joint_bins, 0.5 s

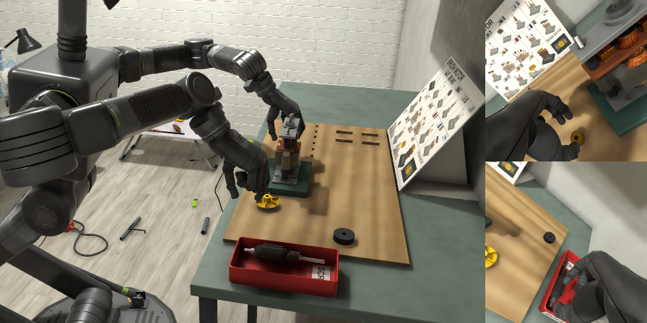R joints 142 66 -121 128 -107 75 -106, 458 -279 135, 0 -1 -100, 98 -19 0, 17, tips 15 24 125, 15 70 125, 6 43 74, -10 40 66, -21 39 59. L joints 97 46 -83 107 61 -72 54, 562 155 71, 1 0 -100, -98 18 -1, 36, tips 15 -22 124, 24 -72 125, 6 -72 125, -10 -40 67, -21 -39 59. Torso joints 190. Base. Camera 452 -1085 601, 0 90 -44, 100 1 2

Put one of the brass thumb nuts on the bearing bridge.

128 128 128 128 128 128 128 45 128 128 128 128 128 128 128 128 128 128 128 128 128 128 128 122 131 126 129 123 133 128 95 128 128 128 128 128 128 128 128 128 128 128 127 128 128 128 128 128 128 128
